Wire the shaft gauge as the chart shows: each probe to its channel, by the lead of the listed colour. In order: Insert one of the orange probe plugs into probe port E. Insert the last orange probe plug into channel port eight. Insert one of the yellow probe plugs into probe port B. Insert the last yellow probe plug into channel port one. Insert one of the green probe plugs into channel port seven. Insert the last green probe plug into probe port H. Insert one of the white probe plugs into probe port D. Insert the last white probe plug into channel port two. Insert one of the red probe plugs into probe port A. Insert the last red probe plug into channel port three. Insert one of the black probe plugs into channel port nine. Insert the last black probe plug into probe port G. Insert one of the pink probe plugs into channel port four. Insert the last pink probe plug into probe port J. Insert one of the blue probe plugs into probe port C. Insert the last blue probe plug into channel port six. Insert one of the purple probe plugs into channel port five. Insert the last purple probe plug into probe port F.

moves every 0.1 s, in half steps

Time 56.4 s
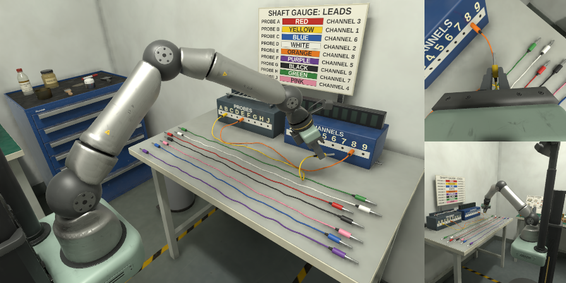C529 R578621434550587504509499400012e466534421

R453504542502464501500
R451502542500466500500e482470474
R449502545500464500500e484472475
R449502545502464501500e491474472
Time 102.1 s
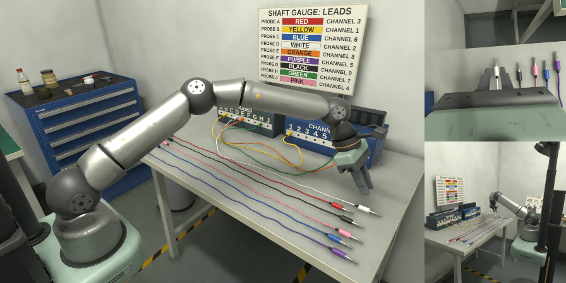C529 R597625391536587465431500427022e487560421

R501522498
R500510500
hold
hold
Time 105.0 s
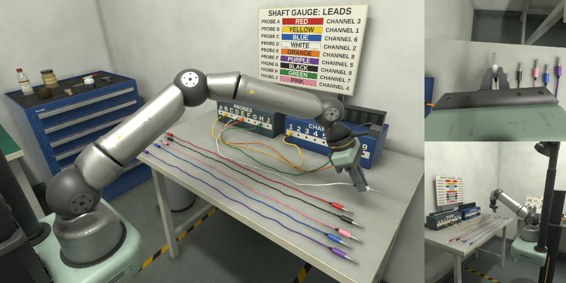C529 R594623395542587473446500416012e483554421

R468470544500464500500
R464486551500464500500
R464496551499464502500e462456502
R464500551499464502500
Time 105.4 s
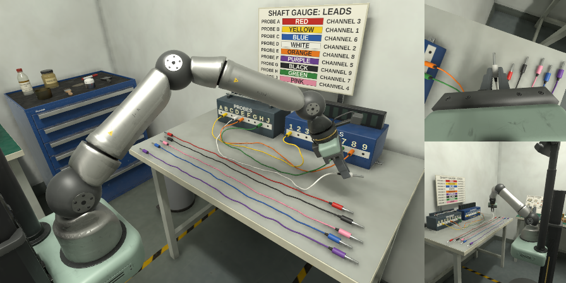C529 R586620406548587485471500404012e474542421

R465502554502464501500
R463502553502464501500
R463504553500464500500
R463504553500464500500
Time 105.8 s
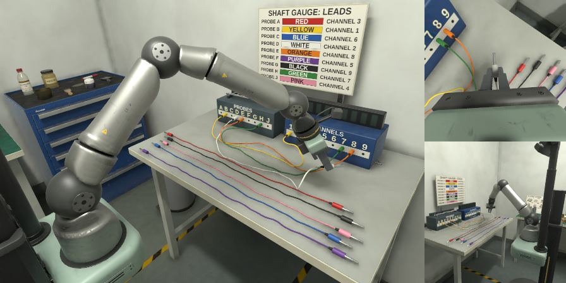C529 R578621418550587499499500400012e467533418

R464502551500466500500
R464502551500466500500
R463504553502464501500
R463504553502464501500
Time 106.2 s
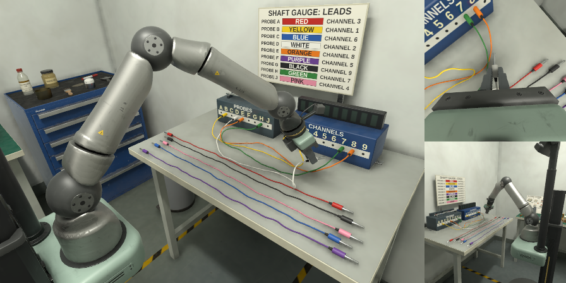C529 R570622429548587513525500403012e464526412

R464502551500464500500
R463504553500464500500
R463502553500464500500
R463504553500464500500
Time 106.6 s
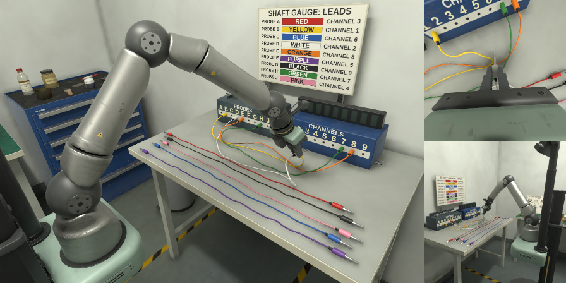C529 R562622441543587525551499414012e463523406

R463502553502464501500
R463504553501466503500
R462504555500472500500
R466504552500482500500e491500511
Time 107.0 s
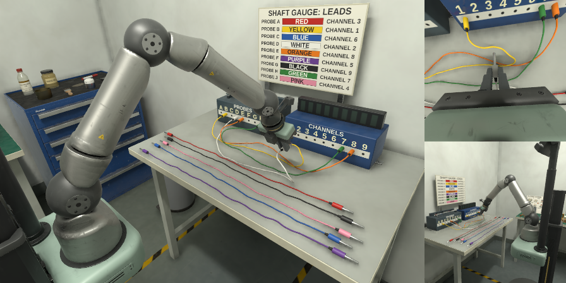C529 R554623453536587535569500428012e464522403

R475502545500490500500e489502519
R488504534
R499504518
R503502506
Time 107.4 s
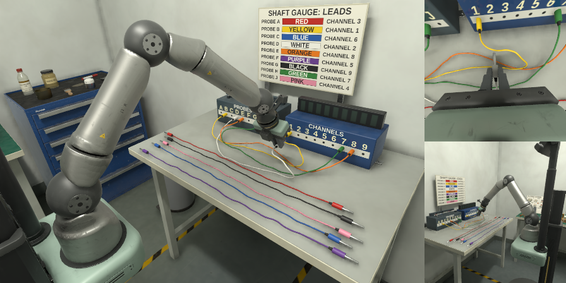C529 R552624459535587536572500430012e463523406

hold
hold
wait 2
R508500507
R516500516
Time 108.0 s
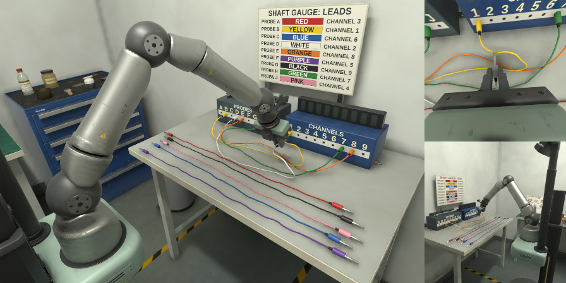C529 R553624460535587536571500430012e463523407

R527502529
R537500541
R542502547500498500500
R543504542
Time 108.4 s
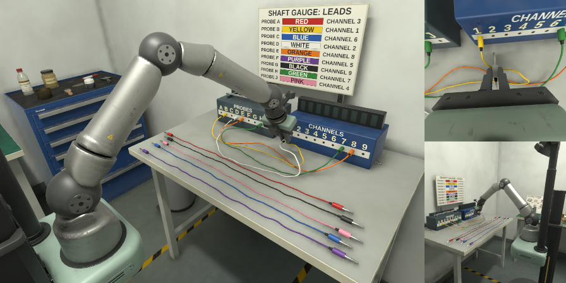C529 R561624469534587536572500431012e468530413

R536512534
R524520527
R517520519
R514516515
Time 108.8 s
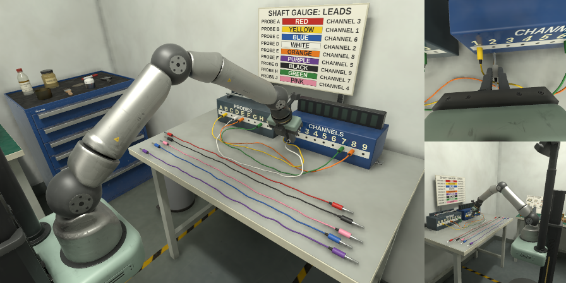C529 R567628474535587536572500431012e472537417

R514510515
R515504518
R517500519
R518500517
